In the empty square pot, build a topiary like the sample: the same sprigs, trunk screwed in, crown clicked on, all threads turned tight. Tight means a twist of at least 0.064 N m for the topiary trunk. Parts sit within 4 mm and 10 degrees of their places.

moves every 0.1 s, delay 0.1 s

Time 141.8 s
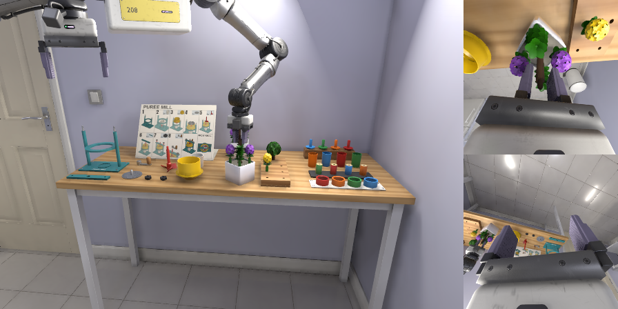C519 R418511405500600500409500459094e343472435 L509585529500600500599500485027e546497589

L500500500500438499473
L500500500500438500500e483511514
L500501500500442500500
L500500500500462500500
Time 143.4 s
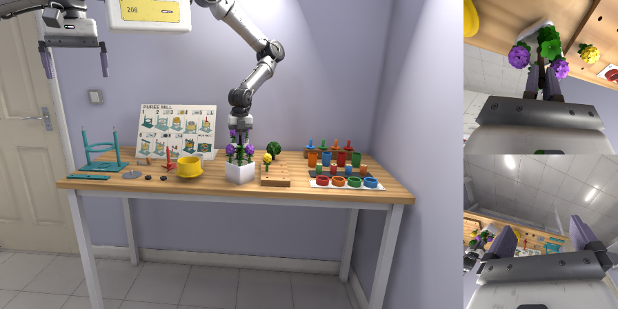C519 R419511405500600500409500459094e343472435 L509585529500600500599500487012e547497588

L501503501500562500500
L502503501500563499500e513490483
L502503501500563499500
L502503501500563500500
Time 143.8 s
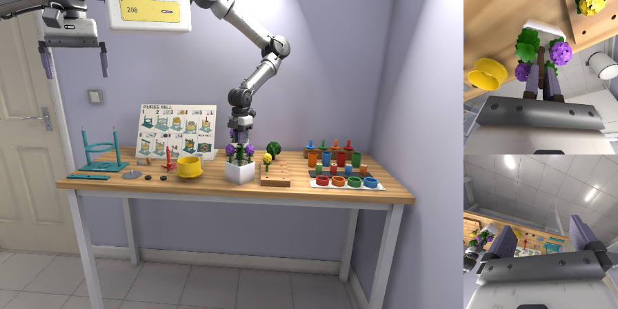C519 R418511405500600500409500459094e343472435 L509585529500600500553500415012e552492581

L502503501500562500500
L502503500500562500500
L502503500500562499500
L502503500500562500500
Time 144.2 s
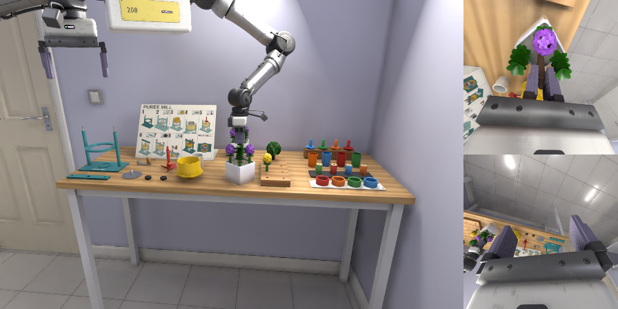C519 R418511405500600500409500459094e343472435 L509585529500600500470500405012e555489575

L502503499500562500500
L502503499500562500500
L502503499500563500500
L502503499500563500500e506491477
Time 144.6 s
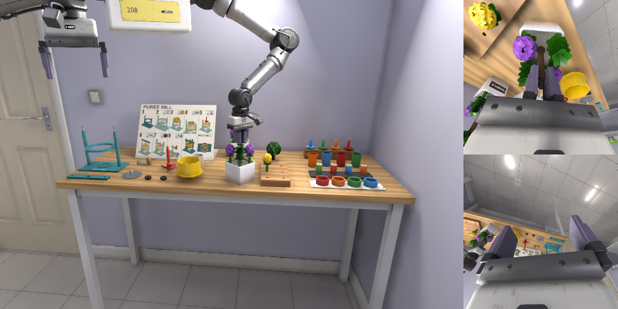C519 R419511405500600500409500459094e343472435 L509585530499600500408500462012e558486568

L501503499500562500500
L501503498500562500500
L501503498500558500515
L501503499500539500500
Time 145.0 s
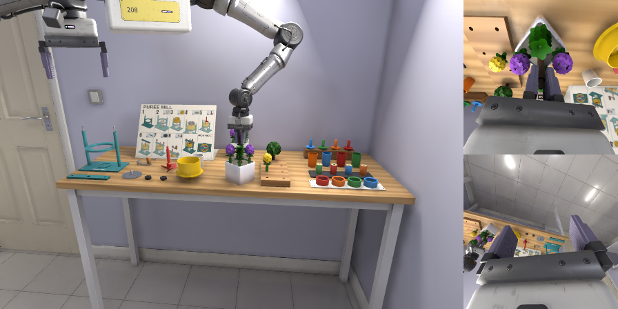C519 R419511405500600500409500459094e343472435 L509585530500600500411499546012e559482559

hold
L500502499500503500500
hold
hold
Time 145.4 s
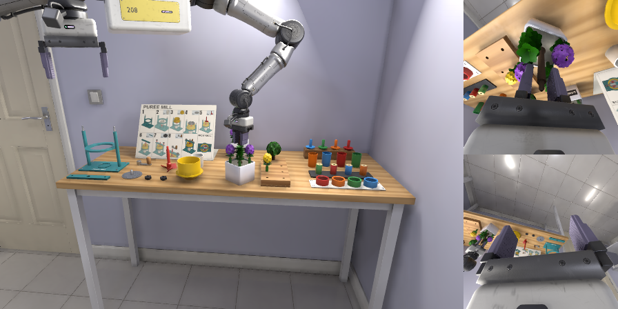C519 R418511405500600500409500459094e343472435 L509586529500600500425500566027e559481557

L499499500500496500500
L499498500500476500500
L500498500500454500500
L500499501500441500500
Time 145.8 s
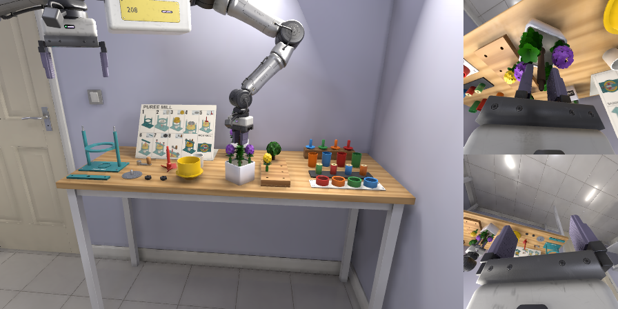C519 R418511405500600500409500459094e343472435 L509586529500600500412499548027e559483561

L500500501499438500500
L500500500499438499500
L501500500500438499500
L500500499500438500500
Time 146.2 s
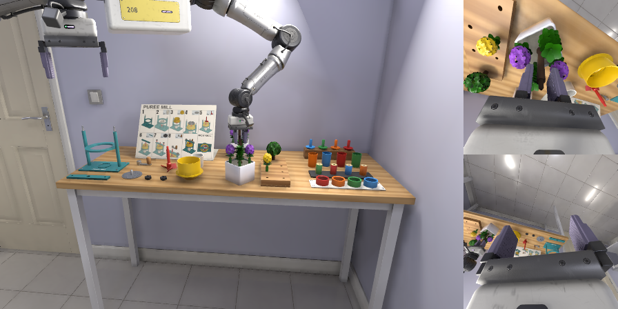C519 R418511405500600500409500459094e343472435 L509585529500600500406500465027e557486569

L500500500500438500500
L500500500500439500500
L500500500499438500500
L500501500499438500500
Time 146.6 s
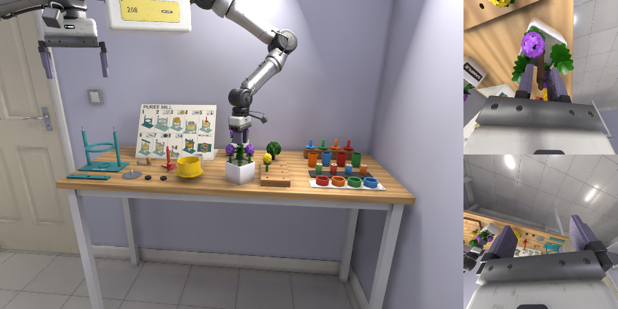C519 R418511405500600500409500459094e343472435 L509585529500600500467500406027e554490577

L500501501500438500500e493507513
L500500500500438500500
L500500499500439500500
L499500500500439500500
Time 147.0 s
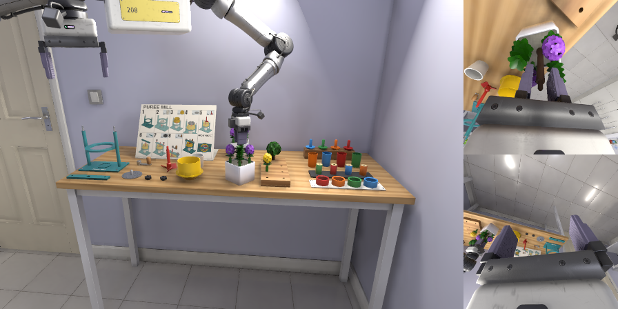C519 R418511405500600500409500459094e343472435 L509585529500600500552500414027e551493582

L500500500500438500500
L500500500500438499500
L500500500500438499500
L499500500499438500500
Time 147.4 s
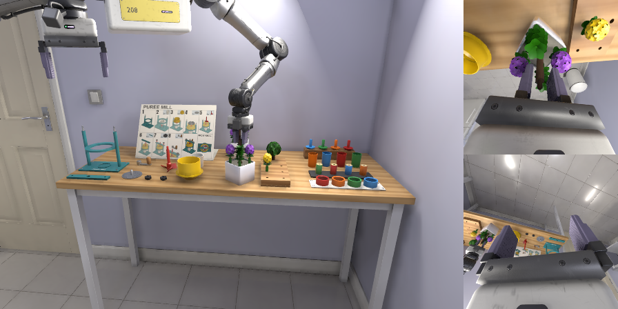C519 R419511405500600500409500459094e343472435 L509585529501600500599500484027e546497589

L500500500499438500500e485510515
L500500500500438500500
L500500499500442500473
L500501500500462500500
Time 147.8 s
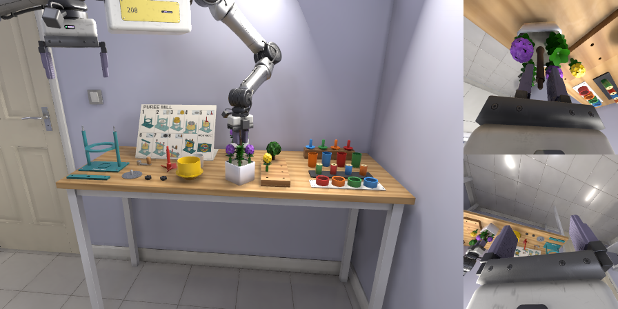C519 R418511405500600500409500459094e343472435 L509585529500600500576500565027e539502595

L500501501
hold
hold
L500500500500500500500
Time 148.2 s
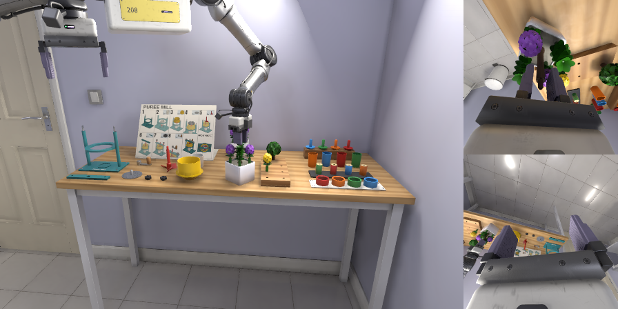C519 R418511405500600500409500459094e343472435 L509586529500600500559500581017e538503597

hold
hold
L500500500500504500500
L500501500500524500500
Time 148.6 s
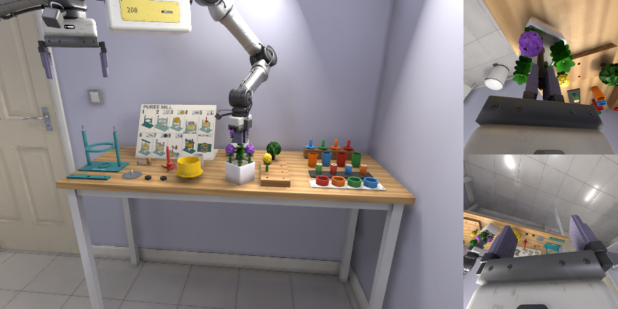C519 R418511405500600500409500459094e343472435 L509586529500600500559500581012e538503596

L500502500500547500500
L500502500500559500500
L500502500500562500500
L501502500500562500500
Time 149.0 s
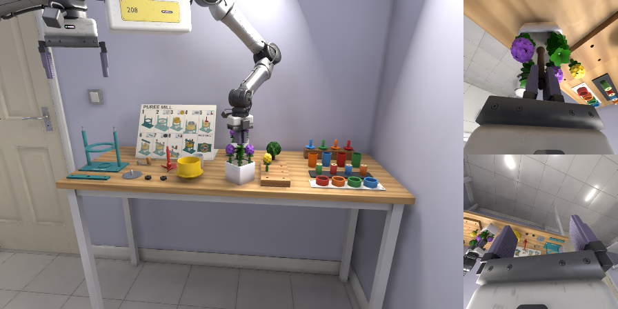C519 R419511405500600500409500459094e343472435 L509586529500600500595500530012e544499591

L501502501500563500500e516489482
L501502501500562499500
L501502500500562499500
L501502500500563499500
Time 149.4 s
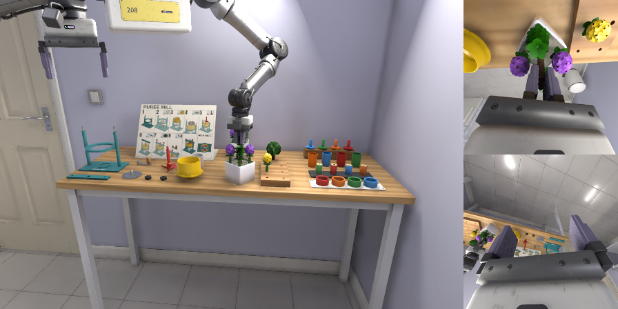C519 R418511405500600500409500459094e343472435 L509586529500600500584500446012e550494584

L501502500500563499500
L501502500500563499500
L502502500500562499500
L502502500500563499500
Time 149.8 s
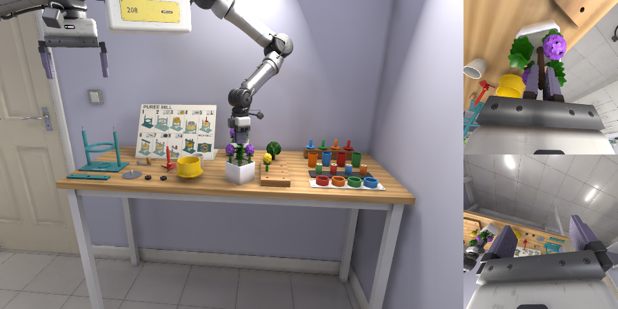C519 R418511405500600500409500459094e343472435 L509586529500600500512500401012e554491578

L502502500500562499500e509491481
L502502500500562499500
L501502500500563499500
L501502500500563499500
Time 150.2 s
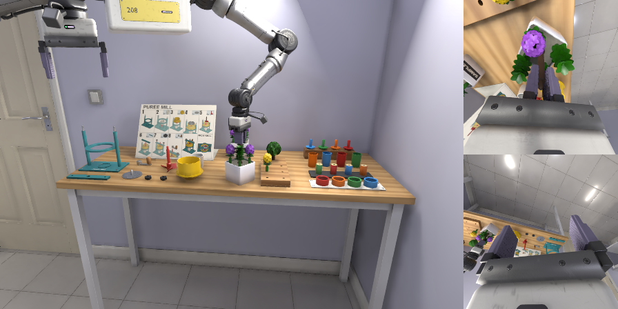C519 R418511405500600500409500459094e343472435 L509586529499600500432500426012e557487571

L501502499500563500500
L501502499500563500500
L501502499500563500500
L501502499500562500500
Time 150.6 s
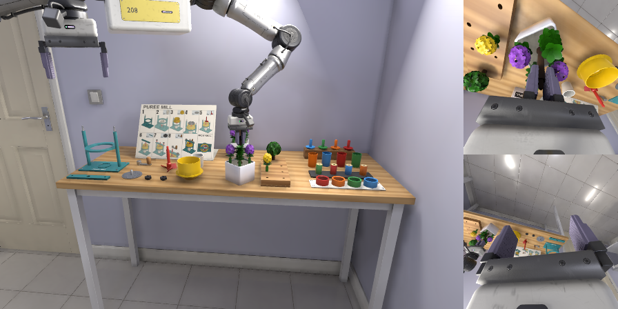C519 R419511405500600500409500459094e343472435 L509586529500600500400500505012e559484563

L501502499500558500500
L501502500500539500500
L501502500
L501502500500504499500
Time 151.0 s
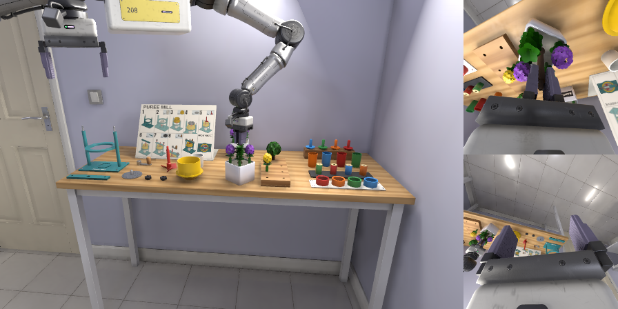C519 R418511405500600500409500459094e343472435 L509586529499600500424500564012e560481557

hold
hold
L501502500500501500516
hold
hold
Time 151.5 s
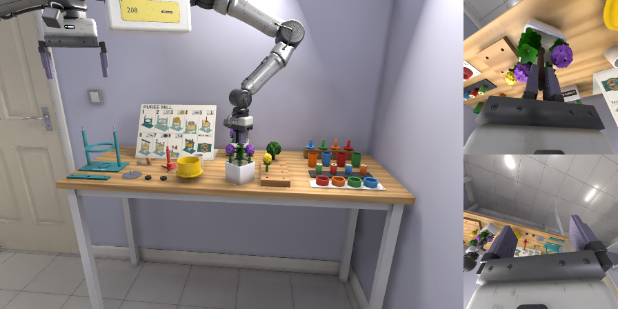C519 R418511405500600500409500459094e343472435 L509586529500600500424500565012e560481557

hold
hold
hold
L500497500
